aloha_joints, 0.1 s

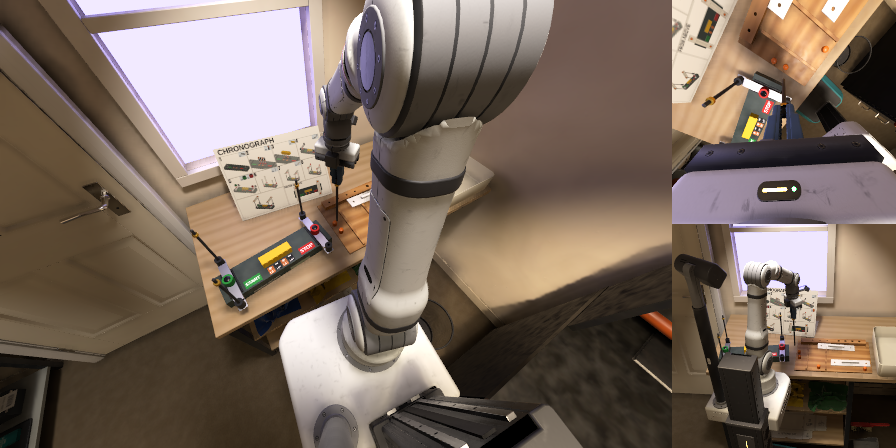R joints 11 6 119 0 55 34, 454 -78 313, -1 0 -100, -71 -70 1, 6. Torso joints 554. Base. Head -23 54. Camera -9 121 776, 54 -23 -81, -39 -92 0
[0.194, 0.102, 2.082, -0.003, 0.964, 0.598, 0.06, 0.554, 0.000, 0.000, 0.000, -0.400, 0.939]

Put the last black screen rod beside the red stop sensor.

[0.128, -0.003, 2.176, -0.001, 0.977, 0.669, 0.00, 0.554, 0.000, 0.000, 0.000, -0.400, 0.939]
